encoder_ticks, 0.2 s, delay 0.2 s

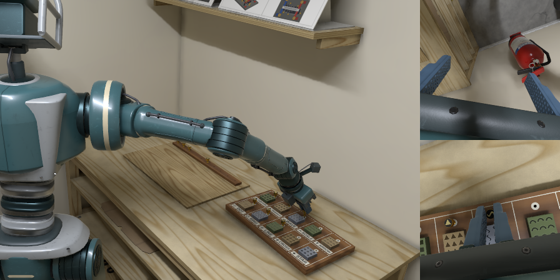R joints 83 121 -119 80 -101 24 33, 131 -798 940, 29 -50 -82, -87 -50 0, 12. L joints 157 37 -113 101 -36 102 -121, 316 156 1373, 0 0 -100, 0 100 0, 110. Torso joints 491. Base. Camera -1032 -379 1688, 91 -8 -41, -7 -100 5
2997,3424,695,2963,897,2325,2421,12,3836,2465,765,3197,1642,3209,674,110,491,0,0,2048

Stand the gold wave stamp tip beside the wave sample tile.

3001,3418,683,2957,897,2317,2425,7,3836,2465,765,3197,1642,3209,674,110,491,0,0,2048
